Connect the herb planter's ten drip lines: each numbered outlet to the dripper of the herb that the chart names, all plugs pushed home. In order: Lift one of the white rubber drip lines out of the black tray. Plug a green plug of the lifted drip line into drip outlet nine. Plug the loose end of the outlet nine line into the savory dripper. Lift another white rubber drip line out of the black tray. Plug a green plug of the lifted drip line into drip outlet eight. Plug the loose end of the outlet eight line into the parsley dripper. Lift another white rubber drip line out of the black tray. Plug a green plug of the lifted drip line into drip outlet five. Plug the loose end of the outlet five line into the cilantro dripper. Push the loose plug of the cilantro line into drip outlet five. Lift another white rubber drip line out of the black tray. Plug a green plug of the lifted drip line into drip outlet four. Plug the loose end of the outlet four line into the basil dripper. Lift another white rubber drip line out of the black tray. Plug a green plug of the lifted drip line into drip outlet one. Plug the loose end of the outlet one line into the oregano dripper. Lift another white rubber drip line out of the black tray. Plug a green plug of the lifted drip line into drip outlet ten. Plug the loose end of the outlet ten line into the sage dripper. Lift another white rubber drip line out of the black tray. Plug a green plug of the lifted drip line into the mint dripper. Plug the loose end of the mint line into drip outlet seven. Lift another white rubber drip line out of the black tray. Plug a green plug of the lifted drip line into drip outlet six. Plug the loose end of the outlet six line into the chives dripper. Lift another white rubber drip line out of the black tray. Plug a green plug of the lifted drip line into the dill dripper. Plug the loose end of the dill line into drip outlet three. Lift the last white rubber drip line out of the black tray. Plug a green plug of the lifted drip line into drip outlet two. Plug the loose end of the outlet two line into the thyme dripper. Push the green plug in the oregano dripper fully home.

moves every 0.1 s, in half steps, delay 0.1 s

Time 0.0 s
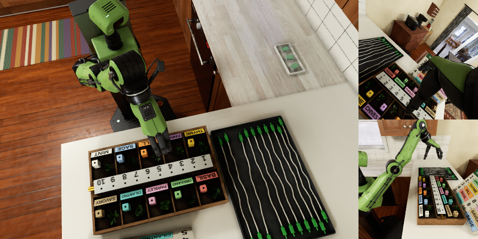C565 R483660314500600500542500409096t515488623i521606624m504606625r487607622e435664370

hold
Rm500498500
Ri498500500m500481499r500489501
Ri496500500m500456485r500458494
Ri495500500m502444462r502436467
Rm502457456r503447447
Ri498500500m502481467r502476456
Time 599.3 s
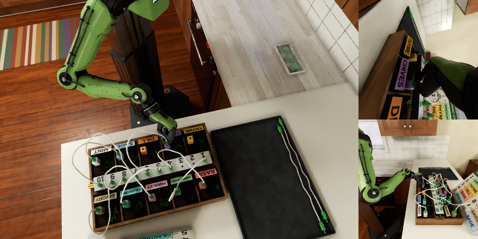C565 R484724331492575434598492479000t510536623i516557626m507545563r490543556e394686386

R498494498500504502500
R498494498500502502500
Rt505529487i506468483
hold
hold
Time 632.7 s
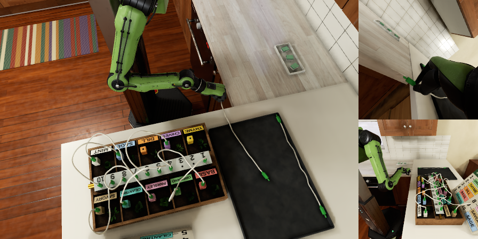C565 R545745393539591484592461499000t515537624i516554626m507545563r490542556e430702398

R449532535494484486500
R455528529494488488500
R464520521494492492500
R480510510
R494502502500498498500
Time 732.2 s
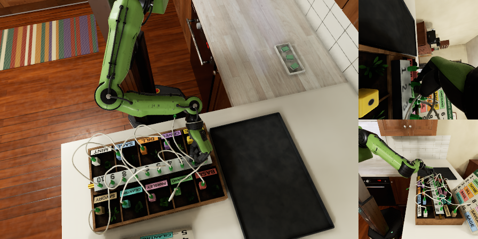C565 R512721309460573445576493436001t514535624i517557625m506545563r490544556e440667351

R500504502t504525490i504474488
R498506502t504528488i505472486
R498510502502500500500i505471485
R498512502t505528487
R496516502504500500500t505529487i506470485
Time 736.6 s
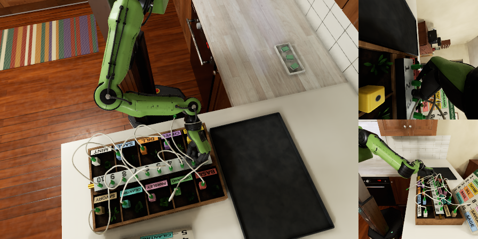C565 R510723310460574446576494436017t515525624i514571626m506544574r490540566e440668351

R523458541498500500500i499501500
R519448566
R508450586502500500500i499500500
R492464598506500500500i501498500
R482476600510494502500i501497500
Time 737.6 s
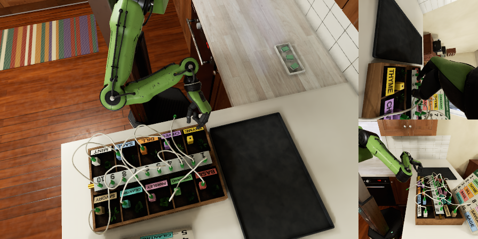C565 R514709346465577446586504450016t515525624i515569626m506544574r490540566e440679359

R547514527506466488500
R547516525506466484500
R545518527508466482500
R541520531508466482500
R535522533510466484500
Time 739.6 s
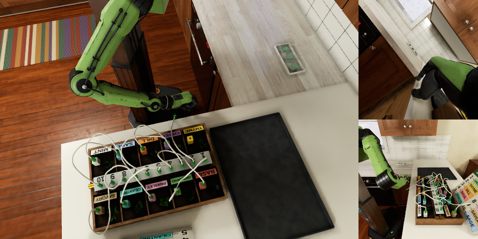C565 R509748384556583497575451545016t515525624i515569626m506544574r490540566e410670372

R400514482510480486500
R407508476508484490500
R429508474504490496500
R457514473500498502500
R482514478498502504500
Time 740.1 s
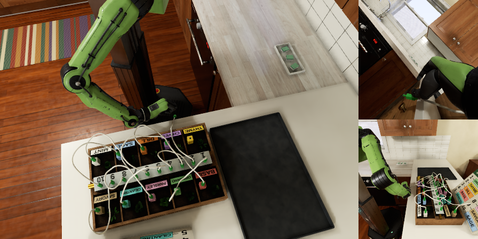C565 R486751379563577510563442551016t515525624i515569626m506544574r490540566e408666371

hold
hold
hold
hold
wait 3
R506502498502500508500
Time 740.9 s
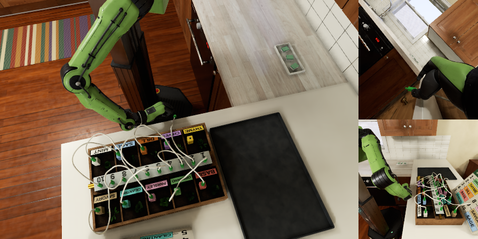C565 R485753377562578509565443551016t515525624i515569626m506544574r490540566e408666371

R510502496504502518500
R514502496507502524500
R516502496507504528500
R516504498507506532500
R516502500505508534500
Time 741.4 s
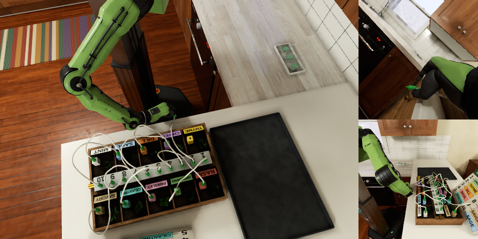C565 R487754376546588512576454546016t515525624i515569626m506544574r490540566e412660364

R514502500505510532500
R512504500501514526500
R510512502494516514500
R508520504490516504500
R506520506490514498500
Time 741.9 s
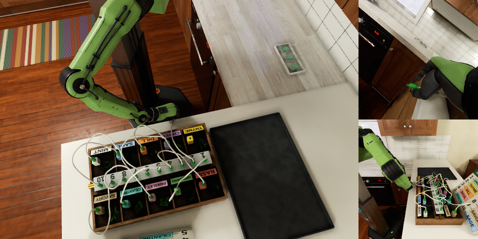C565 R490756376527596508589472536016t515525624i515569626m506544574r490540566e413659362

R504514506492510498500
R504506502
R502502500
hold
hold
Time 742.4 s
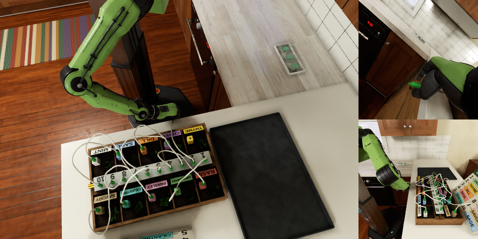C565 R491758377528596502591473532016t515525624i515569626m506544574r490540566e411662365

hold
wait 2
Rt500504500i500494500
hold
Rt500504500i500494500
Rt500504500i501493500
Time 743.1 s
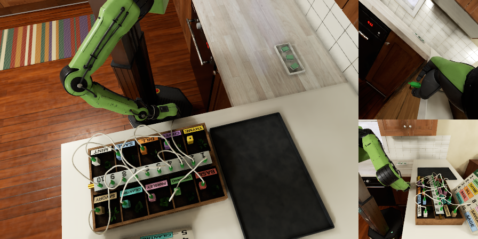C565 R491758377528596502591473532010t515528624i515564626m506544574r490540566e411662365

Ri501494500
Rt500503500i501493500
Rt499504500i500493499
Rt499500500i500495500
R500498500502498500500t500505499i501494498m500500499r500500499
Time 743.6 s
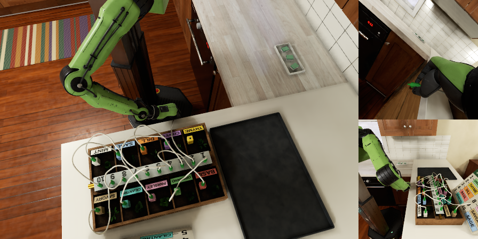C565 R491758377528596502591473532004t515531625i516556626m506544574r490540566e411662365

R500488502506494498500t502512496i502489495m500500497r500500497
R500478506512490496500t502519493i503483492
R498468510518484494500t503520493m500500497r500500497
R498460514522480492500i503482493m500500497r500500497
R500458516526482489500m500500497
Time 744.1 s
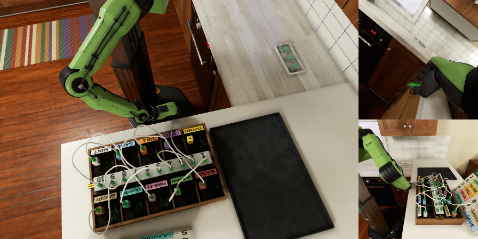C565 R490753378531594514586466538001t515533624i516555625m506544571r490540563e415657359

R506458514528488485500m500500497r500500497
R516466512524498479500m500500497r500501497
R526478509519508476500
R532488509515516474500m500500497r500501497
R536496511511520474500
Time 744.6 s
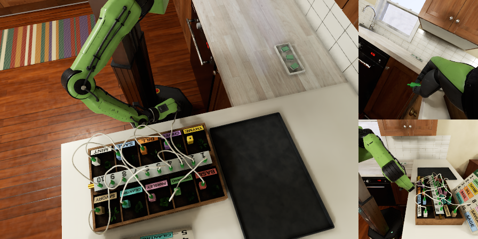C565 R495745382546582534577444531002t515533624i516555626m507544567r490541559e414663363

R536498511509520476500
R532500511509518478500m500501498r500501499
R526500511508514482500
R520500510506512488500
R512500506504506494500m500500499r500501499
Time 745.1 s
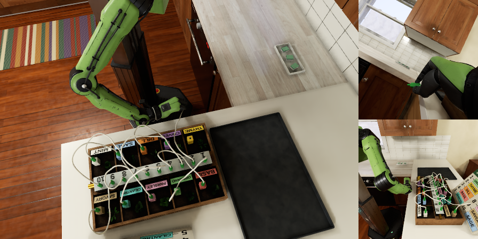C565 R504744385566568531568428515002t515533624i516555626m507545564r490542556e411676375

hold
hold
hold
B500500498
B500500489
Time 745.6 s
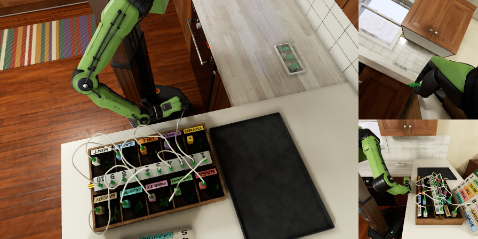C565 R505744385568567531567427513002t515533624i516555626m507545563r490543555e411677376

B500500473
B500500455
B500500442
R496500500 B500500438
R498500500 B500500442
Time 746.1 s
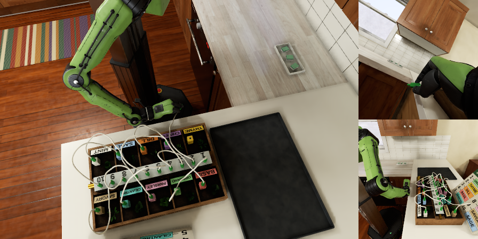C565 R493744379571567521568427503002t515533624i516555626m507545563r490543555e397677384

B500500454
B500500472
hold
R504498500
hold
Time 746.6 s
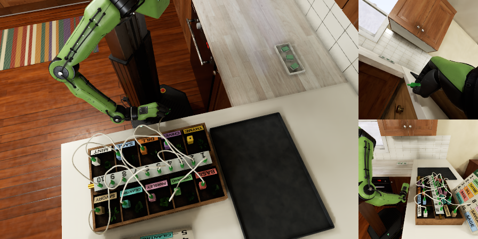C565 R482744375573567513568427495002t515533624i516555626m507545563r490543555e389677390

hold
hold
R502480506500492496500
R508460512500484492500
R534454511492484498500
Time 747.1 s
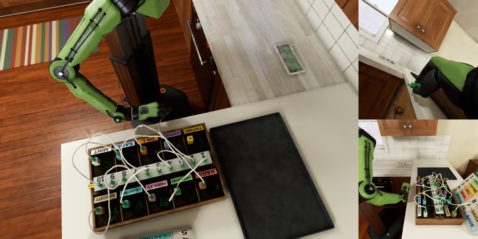C565 R483741376574565516566425498002t515533624i516555626m507545563r490543555e389674387

R560458507480488506500
R570472498474498513500
R566486490472506517500
R562488485470512519500
R558484485470512521500
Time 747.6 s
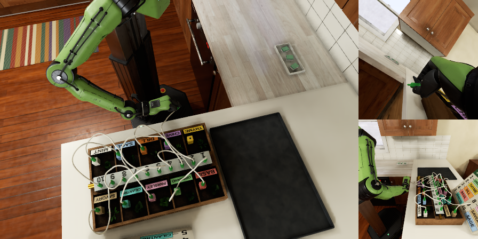C565 R498733375567574505573433514002t515533624i516555626m507545563r490543555e392671379

R558472485470512521500
R558458485470512519500t504519494
R556442487470512517500
R550432487470514515500
R542430481470520513500
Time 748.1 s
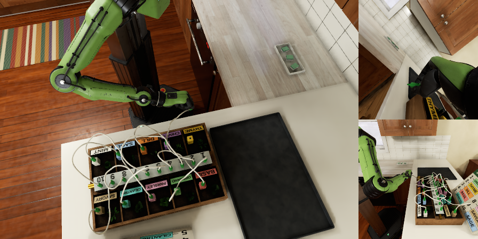C565 R512723370552582477585452521002t516533624i516555626m507545563r490543555e398671372

R531438471474524511500
R521456464478528508500
R515472456480530508500
R509484452482532512500
R505490450486532516500
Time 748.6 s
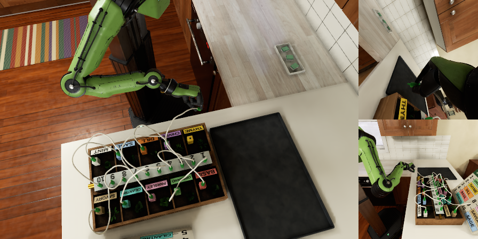C565 R518710360535579450593464508002t517533624i516555626m507545563r490543555e406683375

R499494450488530518500
R495494450489528522500
R491494450491526524500t501518493
R489494454493524526500
R483498456495522528500
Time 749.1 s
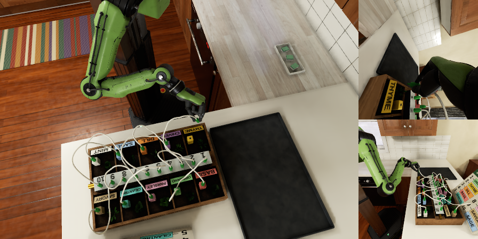C565 R515709346505578437598483486002t517533624i516555626m507545563r490543555e420694379

R481506458499520528500
R481524462501516524500
R485538470504510518500
R490540480504506512500
R494530490
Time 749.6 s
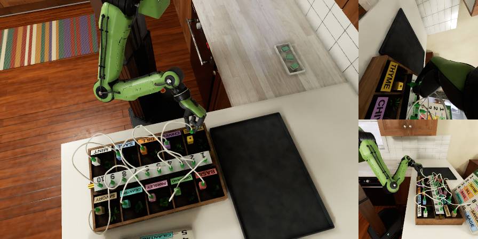C565 R510715337480577439596503472002t517533624i516555626m507545563r490543555e427697379

R498516496
R498506500
hold
hold
R502500500500500500500
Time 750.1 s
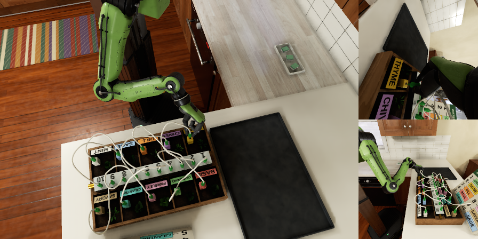C565 R509718336479577440596505472002t517533624i516555626m507545563r490543555e426697379

hold
R500500502
hold
hold
Rt500518494
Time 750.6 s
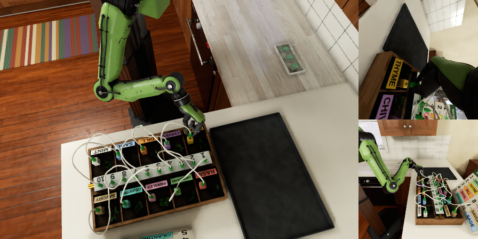C565 R509718336479577440596505472002t517533624i516555626m507545563r490543555e426697379

hold
R502502498
R504506494
R504508496
R502508498
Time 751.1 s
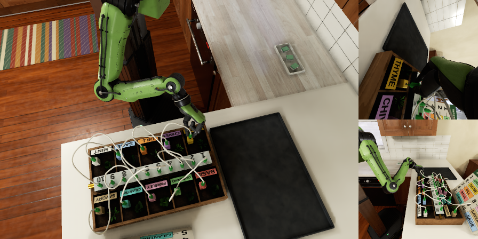C565 R510719336479577440596505472002t515533624i516555626m507545563r490543555e427698379

R500508500
R498508502502500500500
R500506504
R500506504
R500506502
